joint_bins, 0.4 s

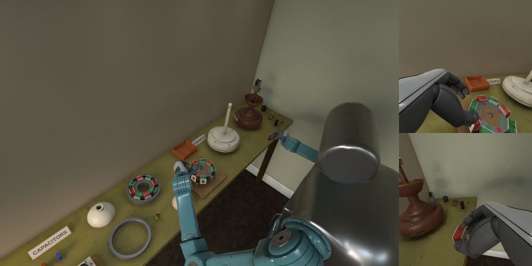R joints -12 39 9 114 -14 -67 133, 441 -534 844, 76 -9 -65, -11 -99 0, 25, tips 15 27 124, 22 67 125, 4 68 125. L joints 39 22 -33 94 49 -51 49, 577 46 905, -1 -76 -65, -100 -1 3, 40, tips 15 -19 124, 21 -74 125, 4 -74 125. Torso joints 291. Base. Camera 123 573 1733, 47 -59 -65, -73 -68 8

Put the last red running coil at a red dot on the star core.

128 128 127 128 128 127 128 29 128 128 128 128 128 128 128 128 128 128 128 128 127 129 128 127 107 128 128 128 128 128 128 128 128 128 128 133 153 128
